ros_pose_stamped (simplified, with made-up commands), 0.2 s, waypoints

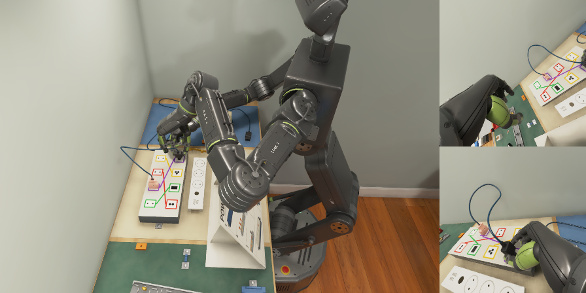R 462 179 877, -27 77 -58, 95 31 -3, 11, tips 16 29 124, 16 65 125, 6 45 63, -10 43 56, -22 42 51. L 348 378 1123, -16 18 -97, -94 -34 9, 29, tips 15 -16 124, 15 -77 125, 6 -44 74, -9 -41 66, -21 -39 59. Base. Camera -10 941 1768, 26 -67 -70, -93 -37 1
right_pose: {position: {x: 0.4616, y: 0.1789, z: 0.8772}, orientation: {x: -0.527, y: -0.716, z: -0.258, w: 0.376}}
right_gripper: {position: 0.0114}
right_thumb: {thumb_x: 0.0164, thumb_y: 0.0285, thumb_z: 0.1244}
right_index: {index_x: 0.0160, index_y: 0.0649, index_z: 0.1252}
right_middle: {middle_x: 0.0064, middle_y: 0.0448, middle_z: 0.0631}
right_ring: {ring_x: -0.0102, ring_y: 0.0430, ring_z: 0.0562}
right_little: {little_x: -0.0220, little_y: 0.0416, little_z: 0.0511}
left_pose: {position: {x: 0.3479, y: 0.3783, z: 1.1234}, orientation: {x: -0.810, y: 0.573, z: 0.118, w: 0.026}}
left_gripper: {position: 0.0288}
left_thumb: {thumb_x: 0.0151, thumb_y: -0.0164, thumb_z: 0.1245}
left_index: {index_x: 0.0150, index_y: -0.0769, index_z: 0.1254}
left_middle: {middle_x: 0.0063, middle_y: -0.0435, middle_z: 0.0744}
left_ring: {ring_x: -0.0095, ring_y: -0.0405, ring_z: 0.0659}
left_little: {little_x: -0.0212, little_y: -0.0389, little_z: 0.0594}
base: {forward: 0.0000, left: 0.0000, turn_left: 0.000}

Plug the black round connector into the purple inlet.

right_pose: {position: {x: 0.4613, y: 0.1805, z: 0.8789}, orientation: {x: -0.530, y: -0.717, z: -0.254, w: 0.375}}
right_gripper: {position: 0.0000}
right_thumb: {thumb_x: 0.0164, thumb_y: 0.0565, thumb_z: 0.1134}
right_index: {index_x: 0.0200, index_y: 0.0379, index_z: 0.1142}
right_middle: {middle_x: 0.0064, middle_y: 0.0449, middle_z: 0.0623}
right_ring: {ring_x: -0.0107, ring_y: 0.0426, ring_z: 0.0557}
right_little: {little_x: -0.0214, little_y: 0.0408, little_z: 0.0517}
left_pose: {position: {x: 0.3481, y: 0.3783, z: 1.1234}, orientation: {x: -0.810, y: 0.573, z: 0.118, w: 0.026}}
left_thumb: {thumb_x: 0.0151, thumb_y: -0.0160, thumb_z: 0.1245}
left_index: {index_x: 0.0150, index_y: -0.0772, index_z: 0.1255}
left_middle: {middle_x: 0.0063, middle_y: -0.0435, middle_z: 0.0749}
left_ring: {ring_x: -0.0097, ring_y: -0.0405, ring_z: 0.0664}
left_little: {little_x: -0.0211, little_y: -0.0392, little_z: 0.0589}
base: {forward: 0.0004, left: 0.0001, turn_left: -0.001}
